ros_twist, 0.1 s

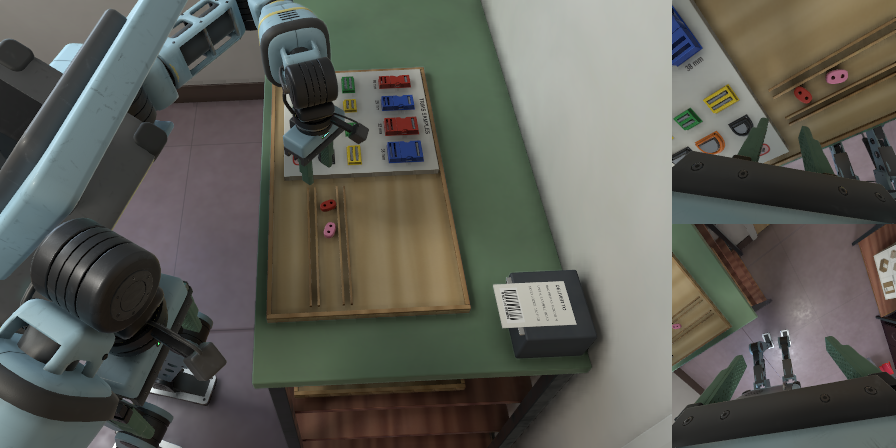R 396 -173 311, 0 0 -100, 0 -100 0, 110. L 399 328 74, 0 1 -100, -40 -92 0, 43. Base. Camera 641 -337 907, -17 55 -82, 96 27 -2

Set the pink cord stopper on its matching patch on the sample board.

right_twist: {linear: {x: 0.000, y: 0.000, z: 0.000}, angular: {x: 0.00, y: 0.00, z: 0.00}}
right_gripper: {position: 0.110}
left_twist: {linear: {x: 0.113, y: -0.202, z: -0.033}, angular: {x: -0.01, y: 0.01, z: 1.05}}
left_gripper: {position: 0.043}
cmd_vel: {linear: {x: 0.000, y: 0.000}, angular: {z: 0.00}}
